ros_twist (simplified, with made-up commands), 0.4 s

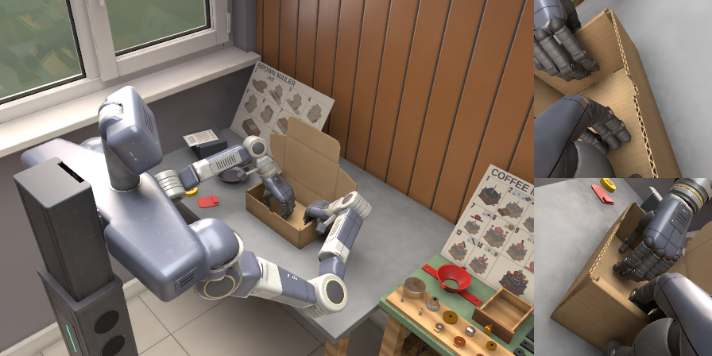R 585 -87 39, 10 14 -98, 6 99 15, 16, tips 16 34 123, 21 65 126, 4 66 126, -12 66 122, -28 64 109. L 572 72 21, -1 12 -99, -16 98 12, 35, tips 15 -22 125, 21 -72 125, 4 -72 125, -13 -72 122, -28 -75 109. Base. Camera -392 -818 1175, 57 55 -61, 70 -72 1

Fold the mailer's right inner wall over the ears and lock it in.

right_twist: {linear: {x: 0.000, y: -0.001, z: -0.001}, angular: {x: 0.00, y: 0.00, z: 0.00}}
right_gripper: {position: 0.000}
right_thumb: {thumb_x: 0.010, thumb_y: 0.071, thumb_z: -0.040}
right_index: {index_x: -0.002, index_y: -0.036, index_z: -0.017}
right_middle: {middle_x: 0.000, middle_y: -0.019, middle_z: -0.010}
right_ring: {ring_x: 0.000, ring_y: -0.010, ring_z: -0.003}
right_little: {little_x: 0.000, little_y: 0.000, little_z: 0.000}
left_twist: {linear: {x: 0.000, y: 0.000, z: 0.000}, angular: {x: 0.00, y: 0.00, z: 0.00}}
left_gripper: {position: 0.038}
left_thumb: {thumb_x: 0.000, thumb_y: 0.000, thumb_z: 0.000}
left_index: {index_x: 0.000, index_y: 0.000, index_z: 0.000}
left_middle: {middle_x: 0.000, middle_y: 0.000, middle_z: 0.000}
left_ring: {ring_x: 0.000, ring_y: 0.000, ring_z: 0.000}
left_little: {little_x: 0.000, little_y: 0.000, little_z: 0.000}
cmd_vel: {linear: {x: 0.000, y: 0.000}, angular: {z: 0.000}}
